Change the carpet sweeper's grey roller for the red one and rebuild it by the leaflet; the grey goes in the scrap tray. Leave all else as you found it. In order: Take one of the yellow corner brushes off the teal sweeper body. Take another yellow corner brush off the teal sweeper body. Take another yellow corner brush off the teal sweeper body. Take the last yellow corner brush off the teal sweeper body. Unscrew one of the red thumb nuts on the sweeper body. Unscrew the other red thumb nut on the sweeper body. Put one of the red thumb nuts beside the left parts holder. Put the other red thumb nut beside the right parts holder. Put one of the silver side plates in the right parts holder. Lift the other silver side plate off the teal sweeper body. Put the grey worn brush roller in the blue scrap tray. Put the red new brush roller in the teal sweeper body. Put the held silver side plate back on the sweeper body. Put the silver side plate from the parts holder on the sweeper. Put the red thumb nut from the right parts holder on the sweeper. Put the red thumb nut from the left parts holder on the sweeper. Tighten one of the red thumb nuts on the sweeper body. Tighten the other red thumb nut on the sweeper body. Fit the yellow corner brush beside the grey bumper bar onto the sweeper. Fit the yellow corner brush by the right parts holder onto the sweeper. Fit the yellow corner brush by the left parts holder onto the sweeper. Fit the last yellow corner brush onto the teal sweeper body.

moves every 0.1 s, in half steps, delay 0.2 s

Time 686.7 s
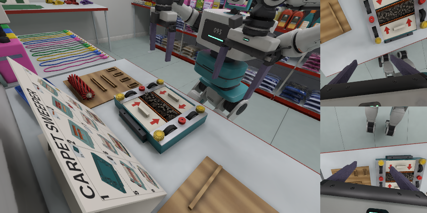C540 R504563418500600500551500414128e495508492 L565564361500600500449500586128e639494347

hold
B503500505
B509500518
B518501535
R500502497 L500502497 B526501550
B532501560
R501500497 L502500499 B534502565
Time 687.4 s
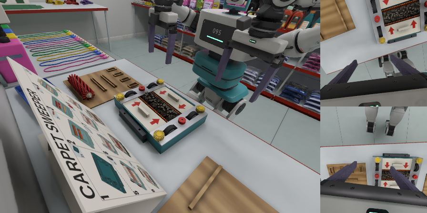C540 R503562408500600500557500418128e490508484 L569564355500600500443500582128e642494347

B533502564
B529502557
B523501545
B515501530
R499500503 L499500503 B507500514
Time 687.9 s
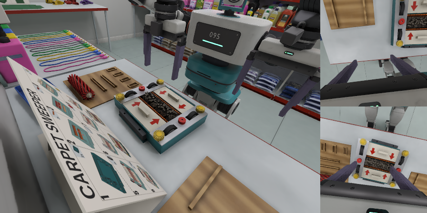C540 R505563376500600500574500433128e475508446 L581564339500600500426500567128e655494348

hold
L498498501
hold
R500500500
hold
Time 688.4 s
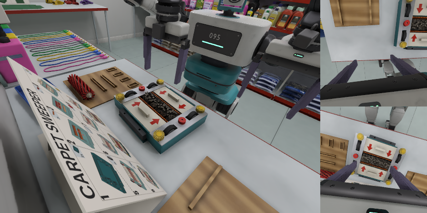C540 R506563371500600500577500436128e472508437 L583564337500600500423500564128e657494349

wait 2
E493502
E471508
E440516
E416523
E411524
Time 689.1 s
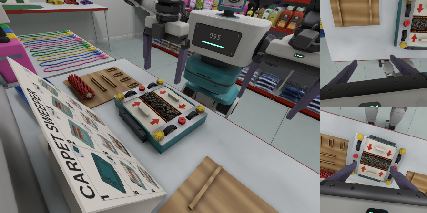C540 R505563371500600500577500436128e472508437 L583564337500600500423500564128e657494349

E429519
hold
hold
hold
hold
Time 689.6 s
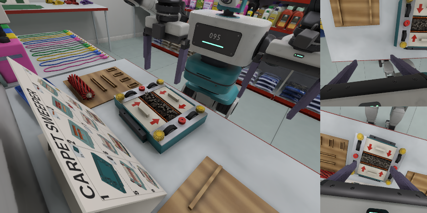C540 R505563371500600500577500436128e472508437 L583564337500600500423500564128e657494349

hold
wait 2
R507512496507536490472
R513524490516574479500
R514528486517588475500
R517526486513588471500e484520507
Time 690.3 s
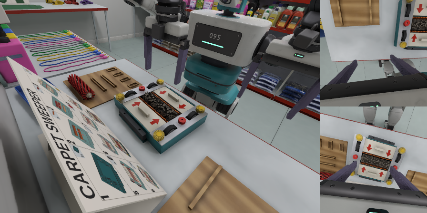C540 R506563371503600502570499428128e472508436 L583564337500600500423500564128e657494349

R517526483506586469500
R516526479501586469500
R515526475496588470500
R513524473492588469500
R509522472486586471500e463512574
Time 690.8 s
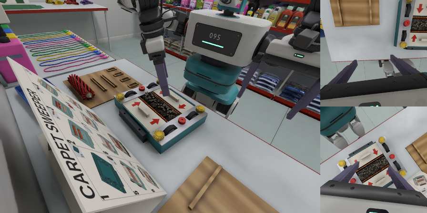C540 R511571366532595497493499400101e467515439 L583564337500600500423500564128e657494349

R506524475483582474500e473502570
R505526482486558483500e484504546
R503530489493528490500e493506518
R502522493499510496500e497506503
Re499502501
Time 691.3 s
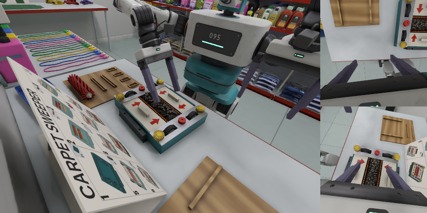C540 R513578359538583459427499431100e459518456 L583564337500600500423500564128e657494349

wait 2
R500500500500500500500
hold
L500498503501498501500
L500496506501494501500
L500496508504490501500e504506496
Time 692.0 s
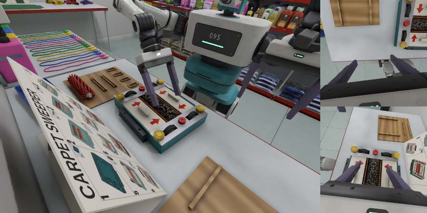C540 R513581359538582457424500435100e459519457 L583564337500600500423500564128e657494349

L498494510506488503500
L498492513507484504500e507512496
L498488516508482503500e509516494
L500488517508480503500e510516493
L500486520510476504500e511516495
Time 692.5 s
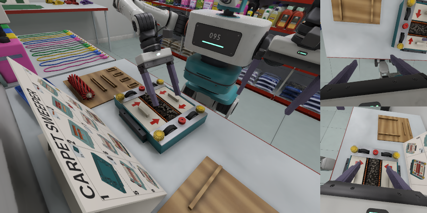C540 R513581359538582457424500435100e458519457 L583562340497600505416495554128e659495348

L501482524513472504500e514520495
L501480524514470503500e516522493
L502478525517470503500e516524493
L505476526517468503500e517526495
L508474528518464502500e518530493
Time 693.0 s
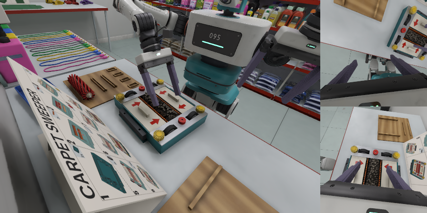C540 R513581359538582457424500435100e458519457 L583557346491599514406487530128e663500347

L509470530520462500500e518530493
L512470530523462500500e517532495
L515468530524462499500e520536495
L521464530527460496500e518536496
L524464530528460495500e520538497
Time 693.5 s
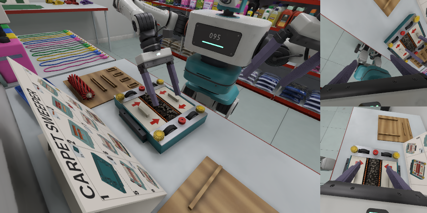C540 R513581359538582457424500435100e458519457 L586549354482594528402483493128e668509345

L528462529528460495500e521542499
L533462529528458492500e523544500
L539464529531458489500e521546502
L541466528534458489500e523548506
L538466522536456491500e523558506
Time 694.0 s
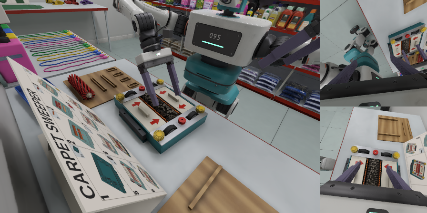C540 R513581359538582457424500435100e458519457 L594539362473586543412496452128e674520345

L521470513541452499500
L475480491549452519500
L423490461543458542500
L396500436527464551500e507582513
L394504422516466554500e500582511
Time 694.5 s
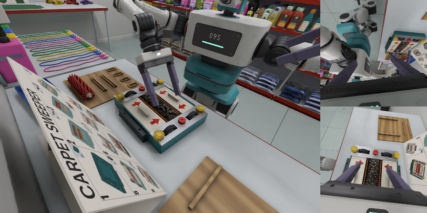C540 R513581359538582457424500435100e458519457 L595532364446562557439518423128e680539347

L397504413510464554500e494582511
L404510406506462552500e491580514
L415514415499466548500e483576511
L429522438488478537500e473566501
L445528472476496521500e466544485
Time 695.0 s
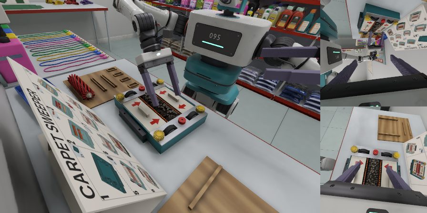C540 R513581359538582457424500435100e459519457 L568533342410519539462505408128e681560351

L460532502466510508500e465524475
L469534516462516501500e465508470
L473536521462520498500e467500468
L474536522463522497500e467494468
L476536521463522497500e467490468
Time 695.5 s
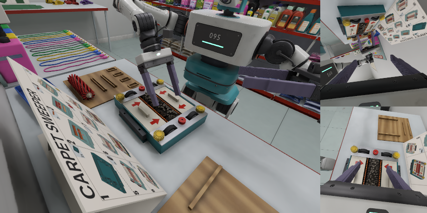C540 R513581359538582457424500435100e459519457 L555541339409515539459476412128e672571347

L477534519462522498500e464488468
L480534519460522497500e465484470
L481536521462524495500e467480471
L483538525465526495500e465482473
L481538535466530494500e455486471
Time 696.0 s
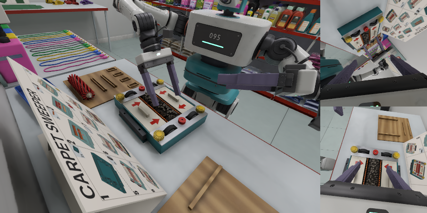C540 R513581359538582457424500435100e459519457 L549551344420534549440449438128e662568338

L481536546468534492500e444488468
L481536555468538492500e440488469
L484538555468538492500e437484472
L488536551466538491500e435476473
L494534545466536491500e437474478
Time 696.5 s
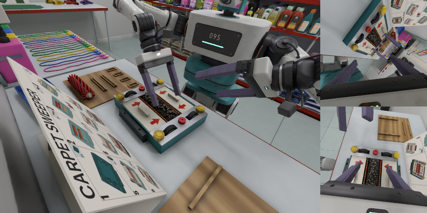C540 R513581359538582457424500435100e459519457 L543561356440556558423439479128e648564330

L497534537465534490500e439468481
L500532528465534490500e439464483
L503528520465532490500e445460486
L504526513465528490500e453458489
L506524506466526488500e456458492
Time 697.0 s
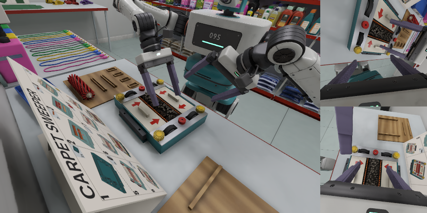C540 R513581359538582457424500435100e459519457 L542571367466579551418448526128e631556324

L508522500468524490500e458460496
L509518494470522490500e468458498
L507514490470520490500e466458499
L507510487473518490500e469460502
L509508486475516491500e473464504
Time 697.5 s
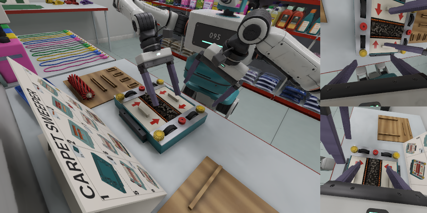C540 R513581358538582457424500435100e459518457 L544577367485594530424470558128e619545322

L507504485478514491500e476470504
L506504486479512493500e477472505
L506504486482510493500e484476504
L506502489486508494500e487480504
L504500490487506496500e491482503
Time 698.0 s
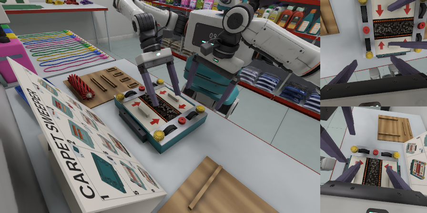C540 R513581359538582457424500435100e459519457 L546579363496600509432491572128e612535323

L503500492492504497500e494486503
L501500496494502497500
L500500497
hold
hold
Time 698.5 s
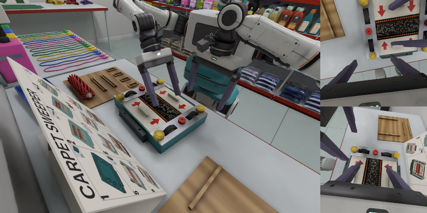C540 R513581359538582457424500435100e459519457 L547579361500600500435500576128e609531324

hold
R506520489 L501514499500500500460e510494499
R510538479 L501530496500500500460e513494499
R510544482499500501500 L500538494500500500460e511502497
R504542490 L499538496
R501536499 L500534497
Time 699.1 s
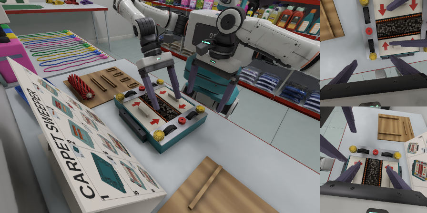C540 R514585356538582457424500435100e459520454 L547582361500600500435500576128e610530324

R500526500 L500530497500500500460
R500524500 L500522500500500500470
R499528501 L499516501
R499530501
hold
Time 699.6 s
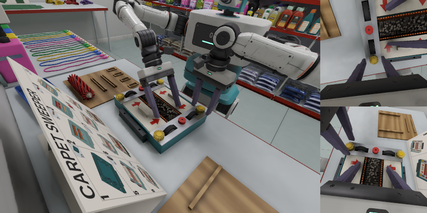C540 R515592355538581456424500435100e459523452 L547591360500600500435500576058e611534323

hold
L500500497500500500460
L500500497500500500460
L499500496500500500463
hold
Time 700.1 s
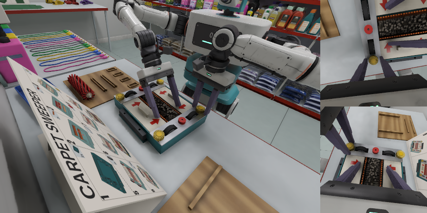C540 R515592355539581455424500435100e458524452 L547592360500600500435500576037e611534323

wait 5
L497492497
L497484497
L497474497
L501470499
L508472503
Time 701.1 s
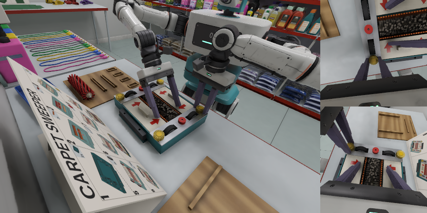C540 R515592355538581455424500435100e458524452 L547591360500600500435500576034e611534323

L520470509
L539492520
L553524529
L536560520
L511584506e510538496
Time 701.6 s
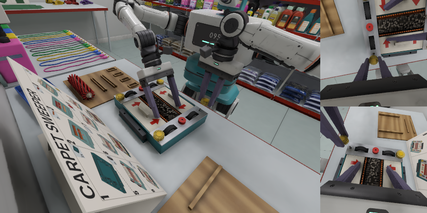C540 R515592355539581455424500435100e458524452 L552584363500600499435500576034e614531323

L501578499e506534497
L500558497e504526499
L499538499
L499524499501500501512
hold
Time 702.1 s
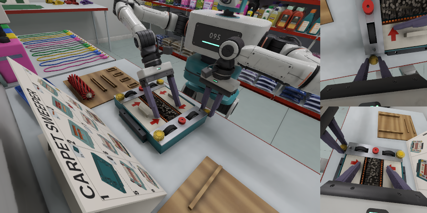C540 R515592355538581455424500435100e458524452 L557601365500600500435501576034e617539322

hold
L499502499
hold
hold
hold
hold
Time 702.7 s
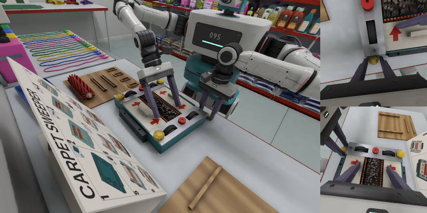C540 R515592355538581455424500435100e458524452 L557604366500600500435500576046e618541322

hold
L497502497
hold
L497502497
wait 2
L500482497
L499458499
L497430497
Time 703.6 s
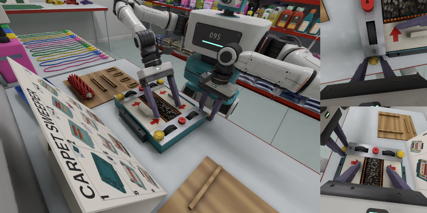C540 R515592355538581455424500435100e458524452 L557604365500600500435500576046e618540322

L493410493
L469420474
L443444452
L426474438
L416494431e453490509
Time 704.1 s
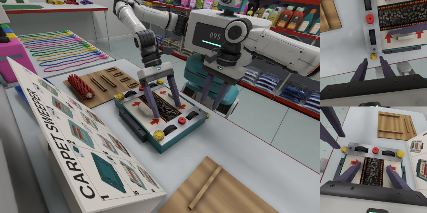C540 R515592355538581455424500435100e458524452 L554586363499600500435500576046e616532323

L413502428e447492512
L412502426
L413506428
L413506428
L412504426
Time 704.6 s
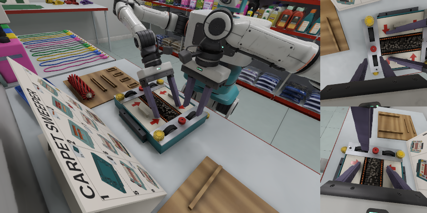C540 R515592355538581455424500435100e458524452 L532582345500600501435500576046e602530325

L415504429
L427504439
L444504454
L469504471
L487504487
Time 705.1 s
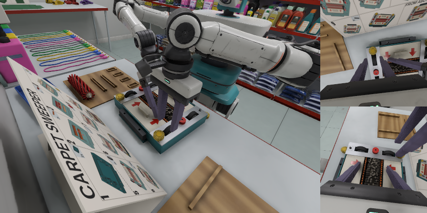C540 R515592355538581455424500435100e458524452 L510582328501600502435499576046e583529334

hold
hold
L500504497
hold
hold
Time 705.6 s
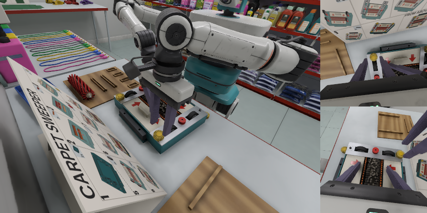C540 R515592355538581455424500435100e458524452 L506582325500600500435500576046e579529337

hold
hold
hold
L497504497
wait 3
L499518499
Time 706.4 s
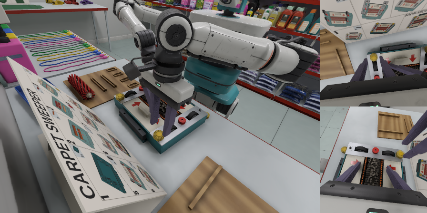C540 R515592355538581455424500435100e458524452 L506582325500600500435500576046e579529337

L499536499
L499542499
L499536499
L499528499
L499520499
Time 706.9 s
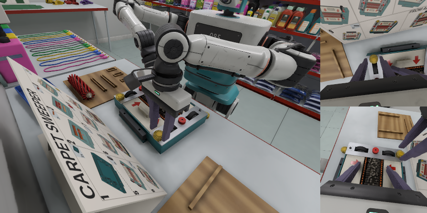C540 R515592355538581455424500435100e458524452 L506589325500600500435500576046e579532336

L499512499
hold
hold
L499502499499500499460
L499502499499500499460
L499502499501500499460
